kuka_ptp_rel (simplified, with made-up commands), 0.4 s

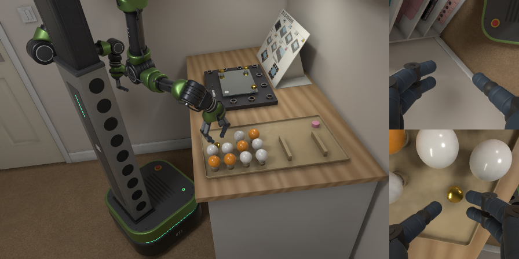R joints 90 -21 119 38 -86 109, 148 -485 859, 0 0 -100, -96 30 0, 30, tips 0 -24 146, 12 23 147, -12 23 146. L joints -1 -51 132 0 -97 1, 163 220 842, 39 0 -92, -92 0 -39, 46, tips 0 32 145, 12 -31 147, -12 -30 147. Torso joints 692. Base. Camera -439 -1171 1594, 46 65 -61, 75 -65 -12

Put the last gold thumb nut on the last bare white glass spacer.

R: PTP_REL {A1 -0.12, A2 0.09, A3 -0.17, A4 -0.02, A5 0.13, A6 0.04}
R: GRIP(30.6)
L: GRIP(45.7)
